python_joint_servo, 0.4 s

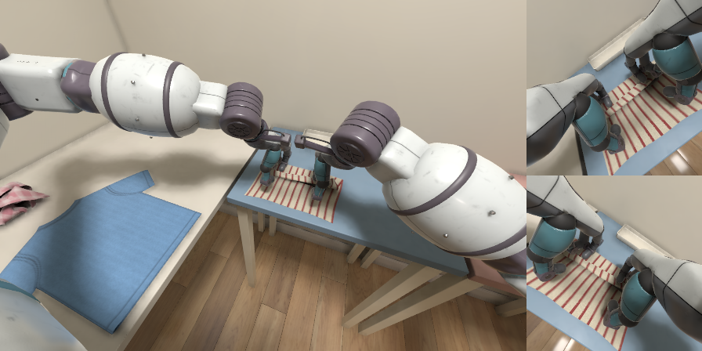R joints 98 26 -63 119 46 -97 66, 656 71 25, -14 7 -99, 97 21 -12, 27, tips 24 25 133, 25 92 135, 9 54 93. L joints -44 118 74 128 63 -64 70, 649 190 23, -13 -7 -99, -99 9 12, 28, tips 24 -25 133, 25 -92 135, 8 -54 93. Torso joints 284. Base. Camera 251 36 437, 65 32 -69, 44 -90 0
right.servo_j([1.702, 0.452, -1.100, 2.074, 0.802, -1.697, 1.151])
right.gripper.move(0.027)
right.move_thumb(0.024, 0.025, 0.133)
right.move_index(0.025, 0.092, 0.135)
right.move_middle(0.009, 0.054, 0.093)
left.servo_j([-0.771, 2.057, 1.285, 2.234, 1.092, -1.121, 1.223])
left.gripper.move(0.028)
left.move_thumb(0.024, -0.025, 0.133)
left.move_index(0.025, -0.092, 0.135)
left.move_middle(0.008, -0.054, 0.093)
torso.move(0.284)
base.move(0.000, 0.000, 0.000)

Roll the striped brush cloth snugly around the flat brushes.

right.servo_j([1.685, 0.480, -1.103, 2.153, 0.808, -1.728, 1.192])
right.gripper.move(0.028)
left.servo_j([-0.782, 2.000, 1.295, 2.311, 1.079, -1.147, 1.235])
left.gripper.move(0.022)
left.move_thumb(0.024, -0.030, 0.133)
left.move_index(0.025, -0.087, 0.135)
torso.move(0.288)
